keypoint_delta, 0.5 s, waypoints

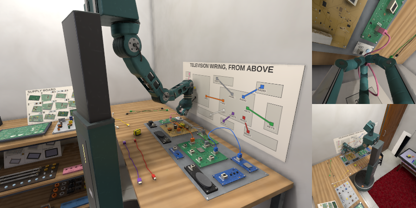R 175 432 1181, -23 83 50, -29 -55 78, 3, tips 0 -5 151, 10 6 151, -12 7 151. Base. Camera 1294, -1 28 96, 100 5 0

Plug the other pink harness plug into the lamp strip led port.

R499508499505509490496492513t500502499i467482472m532482472 B500500500
